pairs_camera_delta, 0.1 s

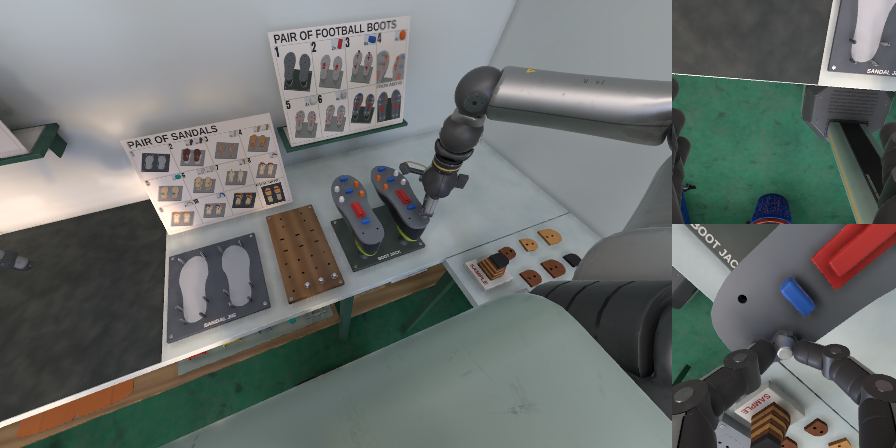R 242 -40 669, 0 59 80, 29 -77 57, 11, tips 0 -15 145, 23 104 128, 0 13 145, -23 103 128. L -539 79 350, 0 60 80, 93 -29 21, 126, tips 0 76 145, 23 -74 147, 0 -74 147, -23 -74 147. Base. Head -21 53. Camera 661, 0 -60 -80

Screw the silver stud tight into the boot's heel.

R: position x=+0 y=-2 z=-2 rotation rx=-0.1 ry=-6.9 rz=-9.2 grip=+2 thumb thumb_x=+0 thumb_y=-1 thumb_z=+0 index index_x=+0 index_y=-1 index_z=+1 middle middle_x=+0 middle_y=+1 middle_z=+0 ring ring_x=+0 ring_y=+0 ring_z=+0 | L: position x=+0 y=+0 z=+0 | base forward=+0 left=+0 turn_left=+0.0
